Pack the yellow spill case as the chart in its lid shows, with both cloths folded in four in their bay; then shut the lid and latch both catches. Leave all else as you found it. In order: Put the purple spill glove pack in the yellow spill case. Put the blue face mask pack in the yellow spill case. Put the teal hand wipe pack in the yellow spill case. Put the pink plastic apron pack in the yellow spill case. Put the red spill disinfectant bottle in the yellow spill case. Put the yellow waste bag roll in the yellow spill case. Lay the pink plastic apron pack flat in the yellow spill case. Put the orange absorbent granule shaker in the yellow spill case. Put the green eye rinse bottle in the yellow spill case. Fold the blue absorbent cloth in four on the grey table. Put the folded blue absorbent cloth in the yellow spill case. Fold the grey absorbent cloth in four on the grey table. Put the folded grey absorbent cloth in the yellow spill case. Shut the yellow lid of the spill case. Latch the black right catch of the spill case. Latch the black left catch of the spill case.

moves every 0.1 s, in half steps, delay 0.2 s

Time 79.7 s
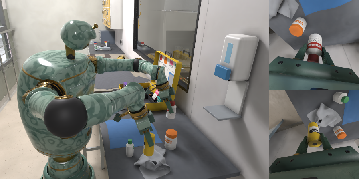C522 R518622412534594506483500598041e463557347 L553624483541591489526500597048e506583557

B500502502
B499508507
B498516514
L498500506498500499500 B497524522
B495532529
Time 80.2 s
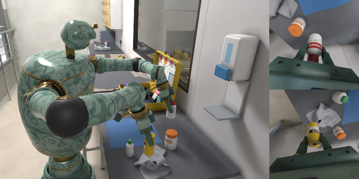C522 R519622414534594507482499598041e464557349 L553624486541591490525500597048e506583559

B494539535
B493546541
B492550545
B491554549
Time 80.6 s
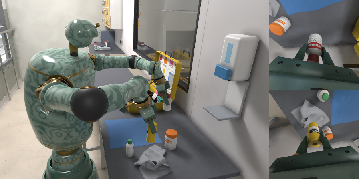C522 R522622437533594510474500596041e474557368 L550624512542591493517500599048e497584581

B491556551
B491557552
B490558552
B490558551
